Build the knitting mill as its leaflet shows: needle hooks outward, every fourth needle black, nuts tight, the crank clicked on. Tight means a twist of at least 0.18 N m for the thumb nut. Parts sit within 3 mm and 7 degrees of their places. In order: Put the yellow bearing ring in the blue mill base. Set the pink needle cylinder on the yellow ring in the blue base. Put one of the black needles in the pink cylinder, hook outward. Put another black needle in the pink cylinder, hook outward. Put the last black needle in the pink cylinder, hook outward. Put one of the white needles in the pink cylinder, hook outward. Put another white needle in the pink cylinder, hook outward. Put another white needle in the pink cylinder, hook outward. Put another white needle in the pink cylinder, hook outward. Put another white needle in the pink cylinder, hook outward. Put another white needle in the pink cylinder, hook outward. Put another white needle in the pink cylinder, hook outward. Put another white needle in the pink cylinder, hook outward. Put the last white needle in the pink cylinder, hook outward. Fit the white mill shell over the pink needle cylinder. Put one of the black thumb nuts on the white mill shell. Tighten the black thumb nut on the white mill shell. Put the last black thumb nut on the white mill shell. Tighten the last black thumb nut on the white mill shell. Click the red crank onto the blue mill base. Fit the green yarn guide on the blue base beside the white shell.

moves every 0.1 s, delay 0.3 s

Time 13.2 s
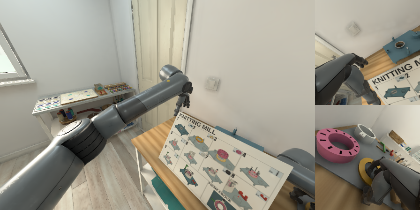C527 R652640295500600500560500420019t517522608i526571609m506544575r487541567e628572228 L537571372500600500436500423096t517513622i529394623m506393625r482393621e455552299 E490527

R500501500
Ri500495500
Ri500495500
Rt500502500i500495500
Rt500503500i500495500
Rt500499500i500499500
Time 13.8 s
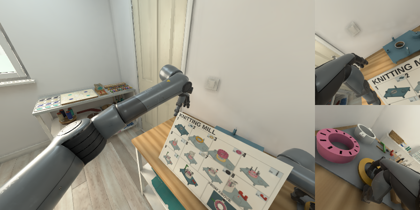C527 R653640295500600500560500420011t518527608i526565609m506544575r487541567e628572228 L537571372500600500436500423096t517513622i529394623m506393625r482393621e455552299 E490527

Rt500503499i500496498m500500499r500500498
Rt501507497i500492496m500500497r500500497
Rt501510496i499490495
Rm500500497r500500497
Rt501511497i499491496m500500497r500500497
R500499500t502510497m500500497r500500497
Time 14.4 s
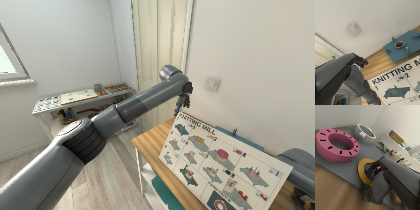C527 R653641295500600500560500420008t517528607i525561608m506544573r487541565e628572228 L537571372500600500436500423096t517513622i529394623m506393625r482393621e455552299 E490527

R500498500i499491496m500500497r500500497
R500493500t503510496i499490495m500500497r500500497
R500483500
R501473501499498500500m500500497r500501497
R506462505498491499500
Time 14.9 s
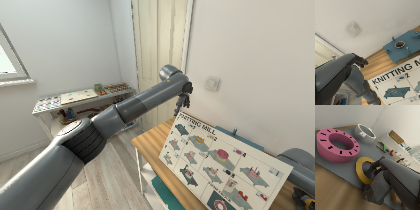C527 R653640295500600500560500420006t516530607i525561609m506544568r487541560e628572227 L537571372500600500436500423096t517513622i529394623m506393625r482393621e455552299 E490527

R512459510497484497500e502483500
R517472515496478496500m500501498r500501499e503478504
R519487516496476496500
R516495513497480496500
R510498509499486497500
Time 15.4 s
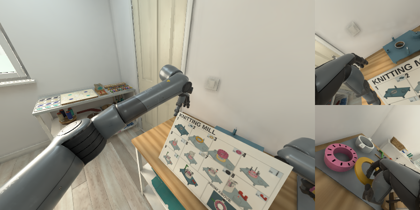C527 R656623298503600498573496432006t516530607i525561609m506544565r487542557e629566227 L537571372500600500436500423096t517513622i529394623m506393625r482393621e455552299 E490527

R504500504500493498500
R501499501500498499500
hold
R500500500
hold
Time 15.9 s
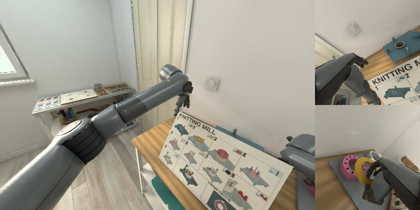C527 R663621303509599495588490454006t516530607i525561609m506545563r486542556e629562227 L537571372500600500436500423096t517513622i529394623m506393625r482393621e455552299 E490527

R500500499e498517496
Re497530497
Re495535498
Re493537500
Re491537502
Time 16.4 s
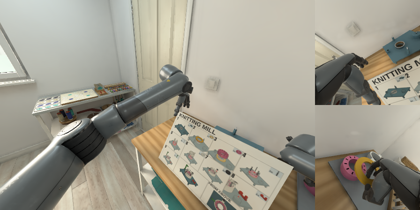C527 R663621303509599495588490454006t516530607i525561609m506545563r486542556e629569226 L537571372500600500436500423096t517513622i529394623m506393625r482393621e455552299 E490527

Re491533503
hold
hold
R501499500500499499500
R505498504499494498500
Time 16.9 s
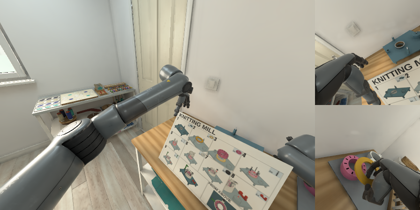C527 R663621303509600495588490454006t516530607i525561609m506545563r486542556e625585227 L537571372500600500436500423096t517513622i529394623m506393625r482393621e455552299 E490527

R512497510498490497500
R522497519497494494500t504509496
R529498525497503492500
R526502523497514493500
R517509515498522495500
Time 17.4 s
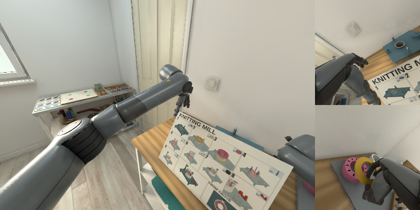C527 R667620306513599494591486462006t516530607i525561609m506545563r486542556e626582230 L537570372500600500436500423096t517513622i529394623m506393625r482393621e455552299 E490527

R508516507499519497500
R503520503500511498500
R501514500
R500505500
hold
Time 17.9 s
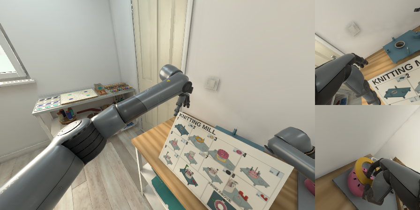C527 R677626314519597484576476440007t517530607i525561609m506545563r486542556e626583249 L536571372500600500436500423096t517513622i529394623m506393625r482393621e455552299 E490527

hold
hold
R500501499501500502500
R500502497503500505500
R499503496505500507500
R499503495505500508500
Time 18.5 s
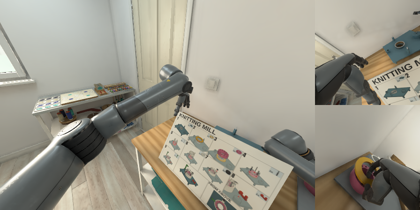C527 R677628314518597485576477439007t517530607i525561609m506545563r486542556e626584249 L537571372500600500436500423096t517513622i529394623m506393625r482393621e455552299 E490527

R499503496505500508500
R499503496505501507500
R499504497504501505500
R500505498
R500504500e500498499
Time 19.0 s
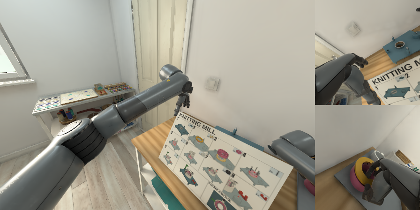C527 R676630313505600494578492438007t517530607i525561609m506545563r486542556e625586245 L537571372500600500436500423096t517513622i529394623m506393625r482393621e455552299 E490527

R500505500
R500499500
hold
hold
hold
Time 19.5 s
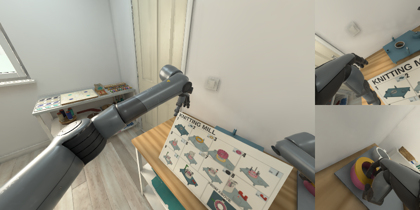C527 R676632313502600496578496437007t517530607i525561609m506545563r486542556e626586244 L537571372500600500436500423096t517513622i529394623m506393625r482393621e455552299 E490527

Rt504510497
hold
Rt503506498i500494497
Rt500501499i500499499
Rt499499500i500501500
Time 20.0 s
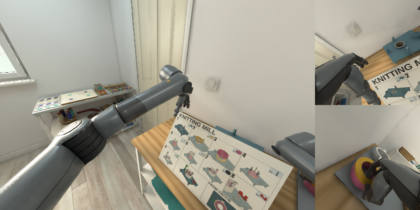C527 R676632312502600496578496437007t517530607i525561609m506545563r486542556e625586244 L537571372500600500436500423096t517513622i529394623m506393625r482393621e455552299 E490527

Rt499498500i500501500
Rt500497500i500501500
Rt500497500i500502500
Rt501493500i501509500m500499503r500499503
Rm500500506r500498506
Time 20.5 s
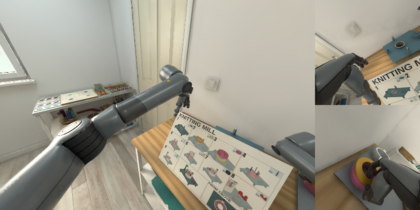C527 R676632312502600496578496437009t516528607i525563609m506545563r486542556e625586244 L537571372500600500436500423096t517513622i529394623m506393625r482393621e455552299 E490527

Rt501497500m500500506r500498506
Rm500500506r500499506
Rm500499505r500500504
Rm500499504r500500503
Rm500500503r500500502
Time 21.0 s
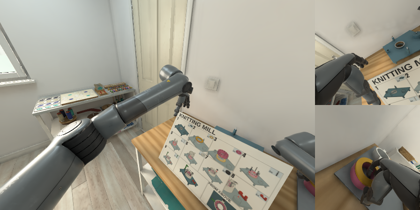C527 R676632312502600496578496437020t517521607i526571609m506545570r487540563e625586244 L537571372500600500436500423096t517513622i529394623m506393625r482393621e455552299 E490527

hold
Rm500500501
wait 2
R500488499500499500500
R502477499500496500500
R508477497501487500500
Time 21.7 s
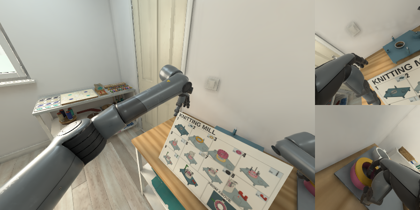C527 R676632312502600496578496437019t517522607i526572609m506544575r487540567e625586244 L537571372500600500436500423096t517513622i529394623m506393625r482393621e455552299 E490527

R513484495501478501500
R516489494501474501500
R517491494501474500500
R514493495501478499500
R510494496501483499500
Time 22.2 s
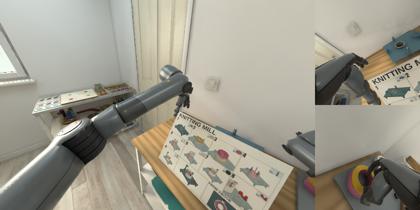C527 R681622311502600498592497461019t517522607i526572609m506544575r487540567e627582235 L537571372500600500436500423096t517513622i529394623m506393625r482393621e455552299 E490527

R506497498501490500500
hold
hold
hold
hold
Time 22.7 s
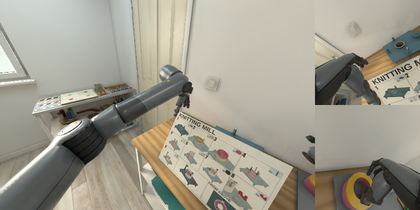C527 R686620309503600500599497487019t517522607i526572609m506544575r487540567e626581228 L537571372500600500436500423096t517513622i529394623m506393625r482393621e455552299 E490527

hold
Rt500499502i500502501m500500501
Rt499489510i501515505m500504511r500500506
Rt499471514i503537505m500527534r500510529
Rt499455506i505549498m500565537r497548547
Rt501453489i504538492m500579519r494575535
Ri502523491m500557500r494574510
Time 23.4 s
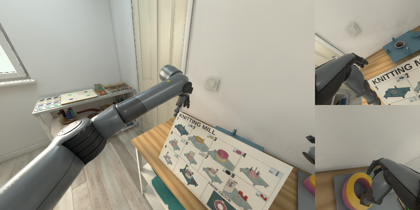C527 R686620309503600500599497486041t516510617i528588615m506549590r487540576e626581228 L537571372500600500436500423096t517513622i529394623m506393625r482393621e455552299 E490527

Rt500480487m500527493
Rm500511495r498518493
Rr499510494
Rt500498497
hold
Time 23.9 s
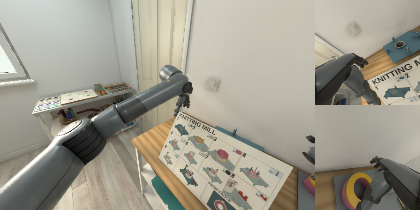C527 R686620309503600500599497486096t517465609i532629607m506628609r480624608e626581228 L537571372500600500436500423096t517513622i529394623m506393625r482393621e455552299 E490527

R499502499t500503501i500497503m500497503r500497503
R498510498t500506507i499491508m500491508r501491508
R497518498t500509508r501492507
R498521499t500506504i500496502m500497501r501494505
R499519499t500502501i500497502m500498501r500498501e500502500
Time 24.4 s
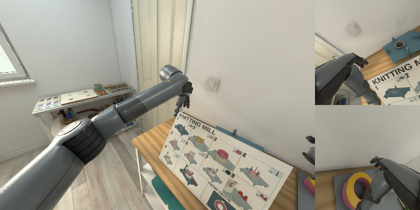C527 R686622309503600500599497487096t517466609i531627610m506628611r480626608e626582227 L537571372500600500436500423096t517513622i529394623m506393625r482393621e455552299 E490527

R500511500t500503502i500498501r500498502
Rt499506504i500495503m500496502
R499499500500500500500t499511506i500492504m500495502r500499501
Rt500499500i500501500m500500501
Rt500499499i500501499m500501500r500496502
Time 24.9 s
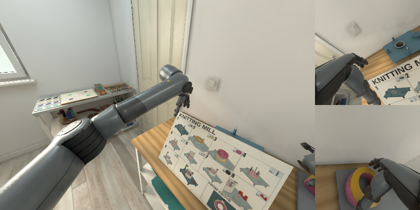C527 R685629309503600500599497486096t517474616i531619615m506622615r481620613e625583227 L536571372500600500436500423096t517513622i529394623m506393625r482393621e455552299 E490527

Rt501498498i500499502m500497503r501493504
Rt500506502i499491506m500490506r501489507
Rt500510505i499490507m500489508r501489506
Rt500510505i499488506m500489506r501488503
Rt500506503i499490504m500488503r500495501
